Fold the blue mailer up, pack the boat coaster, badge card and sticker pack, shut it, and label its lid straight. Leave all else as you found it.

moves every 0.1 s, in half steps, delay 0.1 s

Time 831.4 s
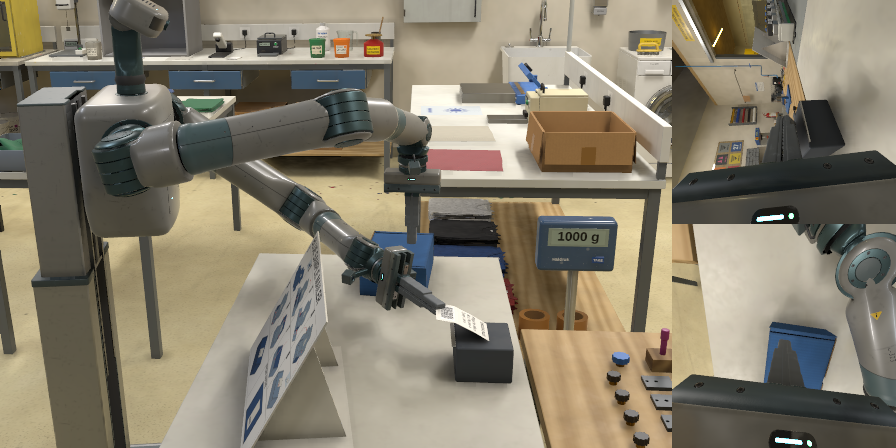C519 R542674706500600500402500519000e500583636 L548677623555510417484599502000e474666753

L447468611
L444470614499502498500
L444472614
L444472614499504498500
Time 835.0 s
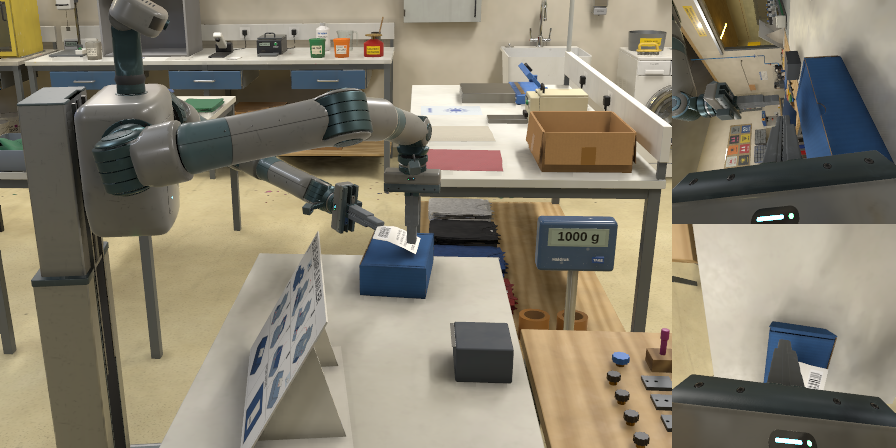C519 R542674707500600500402500519000e500583635 L525674738560509420488599502000e420649844

L496498506502486499500
hold
L496498500500496500500
L497498499
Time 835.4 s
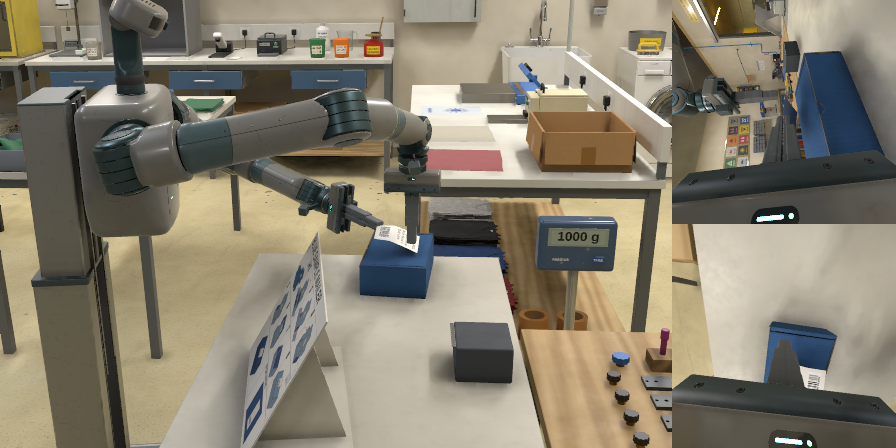C519 R542674707500600500402500519000e500583635 L524674739565509425488599502000e416652844

L499498498500498500500
hold
hold
hold
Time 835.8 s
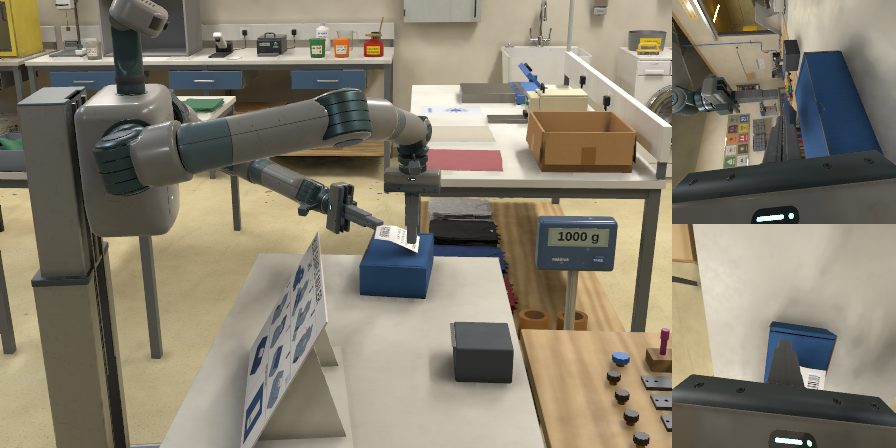C519 R542674707500600500402500519000e500583635 L524674739566509425488599502000e416653843

hold
hold
L498498496
L498498494
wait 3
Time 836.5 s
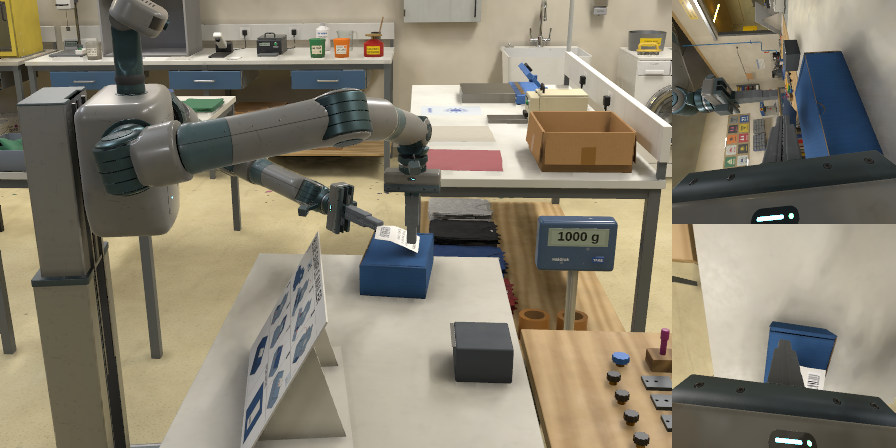C519 R542674707500600500402500519000e500583635 L524675738566509426488599502000e416653843

L498502494500504500500
L498508490501508502500
L498512490499508503500
L498516490500506504500
L496520495500502506500
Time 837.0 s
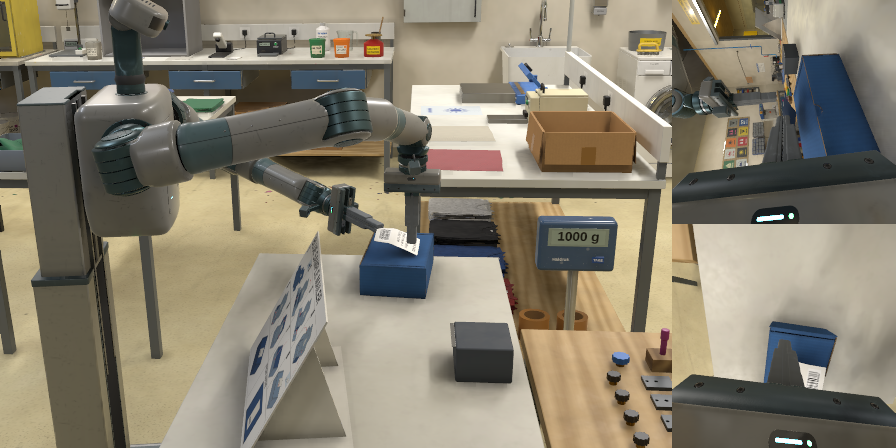C519 R542674707500600500402500519000e500583635 L524676737563510423487599502000e418652843

L496522502503502507500
L496522506503500507500
L497520508501500508500
L495518504502500510500
